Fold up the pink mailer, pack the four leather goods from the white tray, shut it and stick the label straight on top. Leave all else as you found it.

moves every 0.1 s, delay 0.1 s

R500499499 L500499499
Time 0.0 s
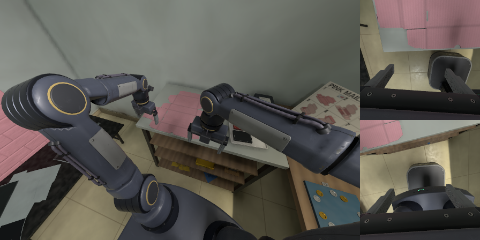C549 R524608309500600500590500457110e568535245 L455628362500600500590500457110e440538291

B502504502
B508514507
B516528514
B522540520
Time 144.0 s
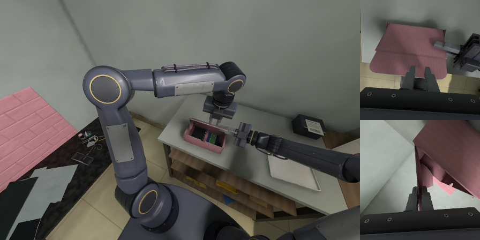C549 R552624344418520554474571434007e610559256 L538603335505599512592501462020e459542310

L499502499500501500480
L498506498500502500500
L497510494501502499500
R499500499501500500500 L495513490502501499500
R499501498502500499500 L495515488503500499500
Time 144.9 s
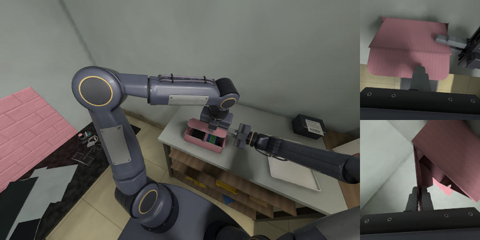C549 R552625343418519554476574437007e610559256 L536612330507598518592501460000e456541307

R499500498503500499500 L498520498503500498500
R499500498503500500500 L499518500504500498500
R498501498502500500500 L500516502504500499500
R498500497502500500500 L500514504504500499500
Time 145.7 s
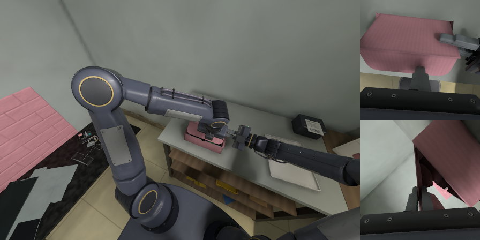C549 R552626343419518557478580444007e612561256 L536625331512595528591500459000e457541307

R497502495505499498500 L503511508504500498500e505504508
R497503495506498497500 L502511506503500498500
R496505494508498497500 L501511504
R496507494510499496500 L500511502502500499500
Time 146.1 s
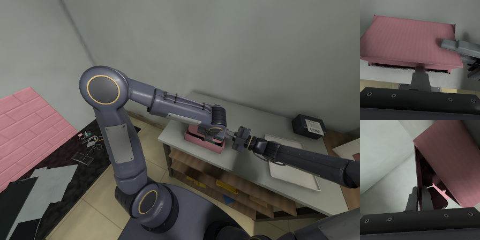C549 R551627342420516558481585450007e613562255 L537630333514594532591500459000e458542309

R496507494510499496500 L500510501
R496504495 L500506501
R497502496502498499500 L500502501
hold
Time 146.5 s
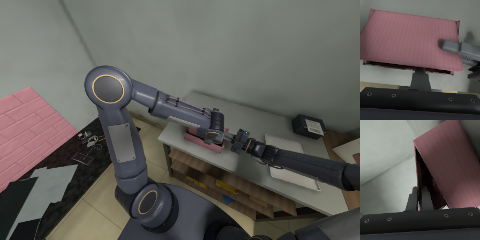C549 R551630341421513560485591461007e616565255 L537634333514593533591500459000e460542310

hold
R497501496501498500500 L500500502
R497502496502498499500 L500500501
R497502496502498499500 L496498493
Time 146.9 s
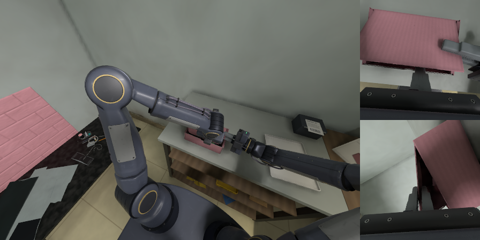C549 R551630341421513560486591462007e616565255 L537634333515593533591500459000e460542310

R497502496502498499500 L492492485
L492478484
L495466490500500500500
L499466505497500502500
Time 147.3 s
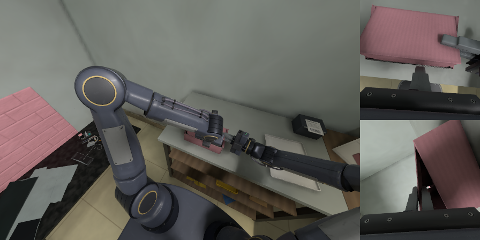C549 R550631340420512559487592464007e617566256 L535631329515593534591500459000e457540306

L502477521494501503500
L505493536491501504500
L507505543490502505500
L507512540491502505500e517519537
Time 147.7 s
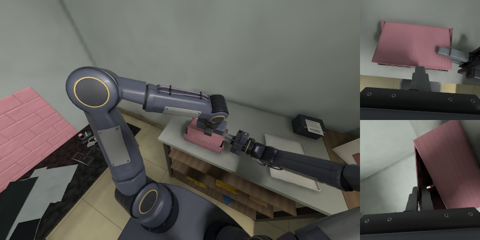C549 R550631340420512559487592464007e617566256 L535621334513595528591500458000e455541308

L505512532493501503500
L501512516496501501500
L498512502
L498508497500500500500
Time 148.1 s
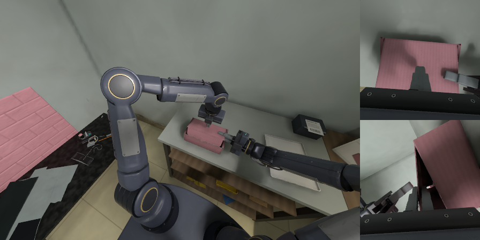C549 R550631340420512559487592464007e617566255 L538626349507599515590500456000e461548319

hold
hold
hold
R500498500500500500521 L498500497
R500497500 L496501495500499500500
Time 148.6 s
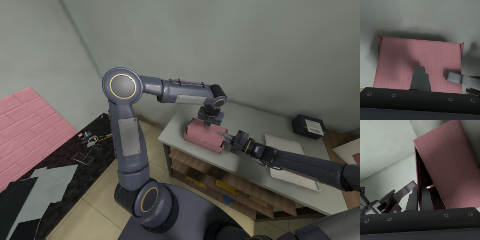C549 R550631340420512559487592464007e617566256 L538629349507599515590500456000e461548320

R500495501
R500495501
R500496501
R501498499
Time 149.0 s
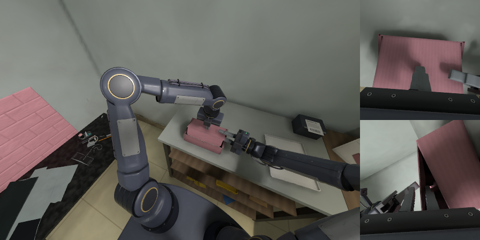C549 R550630340420512559487592464027e616566255 L537629348507599515590500457000e460548319

R511499495
R521499489
R528499486500501498500
R530499486499502495500
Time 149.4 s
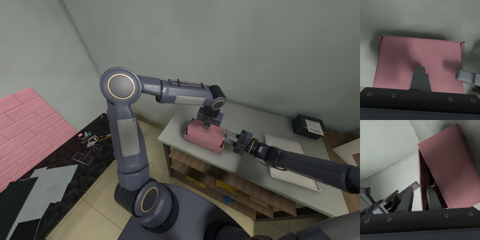C549 R555630338420512559487592464028e617565253 L537629348507599515590500457000e460548319

R530499488498505485500
R529498490497507476500
R526497491495508470500
R524497492493508468500 L499501499
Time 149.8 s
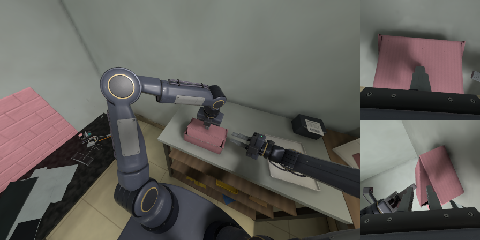C549 R567629334428529563503592462028e611555243 L537629348507599515590500457000e460548319

R522497493493507468500 L498503498
R524497493492506469500 L498506497
R524496492491505470500 L498509497
R524495492491504471500 L498510497
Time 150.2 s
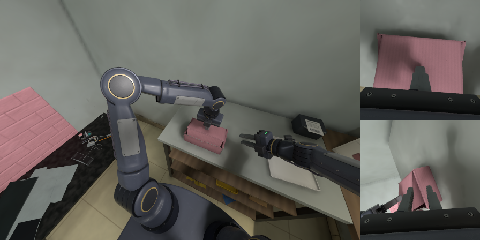C549 R578628331456562565539578451028e595542232 L537630348507599515590500457000e461548319

R524495492490504472500 L498510497
R526495492489504472500 L498510497
R529495491489505473500 L499509498
R535496490489507473500 L499508499
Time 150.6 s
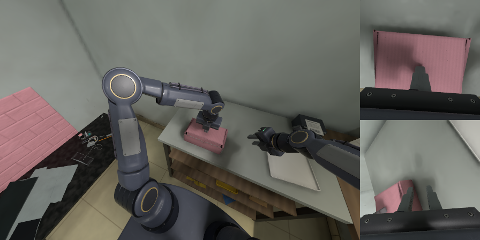C549 R588626328490582556562549439028e585537228 L536634347507599515590500457000e461548320

R544495491492511473500 L499507499
R554497493499515477500 L499506499
R559500496508518485500 L499505499
R560504500518519495500 L500504499
